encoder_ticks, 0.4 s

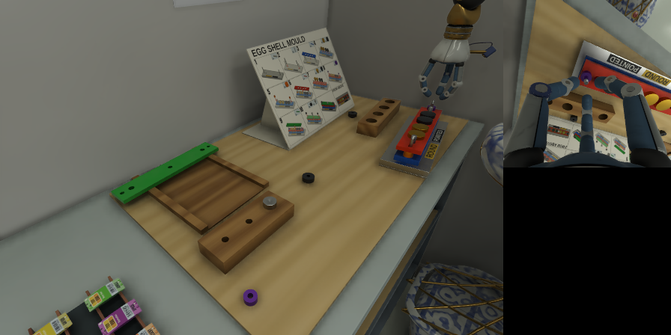R joints -3 14 -22 130 9 37 -114, 385 -95 124, 1 0 -100, 2 100 0, 27, tips 0 -22 147, 19 11 147, -18 11 146. Torso joints 550. Base. Camera 204 861 425, 60 -58 -55, -72 -69 -5
2011,2205,1801,3523,2150,2472,750,27,0,-22,147,19,11,147,-18,11,146,550,0,0,2048

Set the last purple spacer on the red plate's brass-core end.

2007,2197,1798,3516,2140,2491,761,27,0,-22,146,19,11,146,-19,11,146,550,0,0,2048
